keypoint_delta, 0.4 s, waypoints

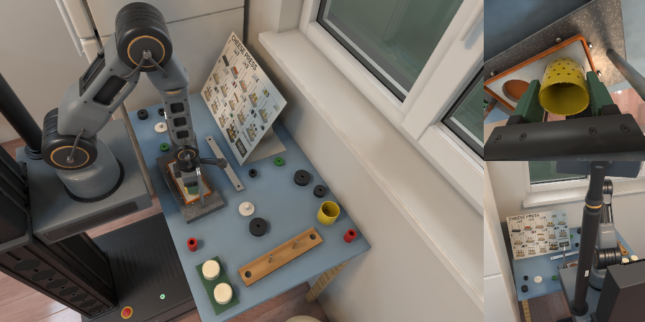R -133 884 555, 1 100 0, 24 0 -97, 59. Base. Camera 965, 2 81 59, 100 -3 0

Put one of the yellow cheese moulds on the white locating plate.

R500504500496501521505501480
